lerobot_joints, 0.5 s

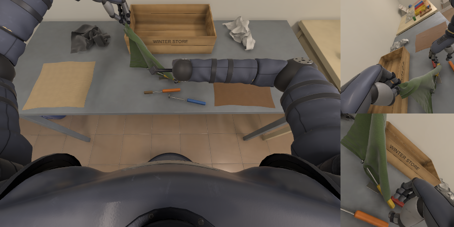R joints 69 25 -94 105 26 -80 89, 540 -27 72, 10 0 -100, 100 -1 10, 31, tips 15 25 124, 21 70 125, 4 71 125, -13 71 122, -27 73 109. L joints 77 41 -62 72 101 -69 -37, 649 184 260, 6 -12 -99, -46 88 -14, 0, tips 15 -54 118, 23 -57 125, 4 -48 122, -12 -50 122, -28 -52 110. Torso joints 709. Base. Head 0 66. Camera 110 0 597, 41 0 -91, 0 -100 0
{"right_j1.pos": 69.4, "right_j2.pos": 24.6, "right_j3.pos": -93.8, "right_j4.pos": 105.2, "right_j5.pos": 25.7, "right_j6.pos": -80.1, "right_j7.pos": 89.3, "right_grip.pos": 33, "right_thumb_x.pos": 15.2, "right_thumb_y.pos": 24.6, "right_thumb_z.pos": 124.1, "right_index_x.pos": 21.0, "right_index_y.pos": 70.5, "right_index_z.pos": 125.0, "right_middle_x.pos": 3.8, "right_middle_y.pos": 71.5, "right_middle_z.pos": 125.0, "right_ring_x.pos": -12.8, "right_ring_y.pos": 71.2, "right_ring_z.pos": 121.7, "right_little_x.pos": -27.3, "right_little_y.pos": 73.0, "right_little_z.pos": 109.5, "left_j1.pos": 77.3, "left_j2.pos": 40.8, "left_j3.pos": -62.0, "left_j4.pos": 72.5, "left_j5.pos": 100.7, "left_j6.pos": -68.5, "left_j7.pos": -36.8, "left_grip.pos": 0, "left_thumb_x.pos": 15.2, "left_thumb_y.pos": -54.2, "left_thumb_z.pos": 118.3, "left_index_x.pos": 23.0, "left_index_y.pos": -56.9, "left_index_z.pos": 125.5, "left_middle_x.pos": 4.3, "left_middle_y.pos": -48.0, "left_middle_z.pos": 121.7, "left_ring_x.pos": -12.3, "left_ring_y.pos": -49.7, "left_ring_z.pos": 121.5, "left_little_x.pos": -28.0, "left_little_y.pos": -51.5, "left_little_z.pos": 109.6, "t1.pos": 709.0, "forward.pos": 0.0, "left.pos": 0.0, "turn_left.pos": 0.0, "pan.pos": 0.1, "tilt.pos": 65.9}

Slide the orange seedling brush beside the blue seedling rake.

{"right_j1.pos": 69.5, "right_j2.pos": 24.7, "right_j3.pos": -93.4, "right_j4.pos": 104.8, "right_j5.pos": 26.4, "right_j6.pos": -80.0, "right_j7.pos": 89.0, "right_grip.pos": 33, "right_thumb_x.pos": 15.2, "right_thumb_y.pos": 23.7, "right_thumb_z.pos": 124.0, "right_index_x.pos": 21.1, "right_index_y.pos": 70.3, "right_index_z.pos": 126.0, "right_middle_x.pos": 4.1, "right_middle_y.pos": 70.6, "right_middle_z.pos": 125.0, "right_ring_x.pos": -12.9, "right_ring_y.pos": 71.6, "right_ring_z.pos": 121.7, "right_little_x.pos": -27.3, "right_little_y.pos": 72.8, "right_little_z.pos": 109.5, "left_j1.pos": 77.7, "left_j2.pos": 40.5, "left_j3.pos": -62.0, "left_j4.pos": 72.4, "left_j5.pos": 100.6, "left_j6.pos": -68.7, "left_j7.pos": -36.4, "left_grip.pos": 0, "left_thumb_x.pos": 20.1, "left_thumb_y.pos": -76.4, "left_thumb_z.pos": 103.4, "left_index_x.pos": 19.6, "left_index_y.pos": -34.5, "left_index_z.pos": 115.0, "left_middle_x.pos": 5.1, "left_middle_y.pos": -44.6, "left_middle_z.pos": 120.3, "left_ring_x.pos": -12.3, "left_ring_y.pos": -49.7, "left_ring_z.pos": 121.5, "left_little_x.pos": -27.9, "left_little_y.pos": -51.5, "left_little_z.pos": 109.6, "t1.pos": 708.9, "forward.pos": -0.1, "left.pos": 0.0, "turn_left.pos": 0.0, "pan.pos": 0.0, "tilt.pos": 65.9}
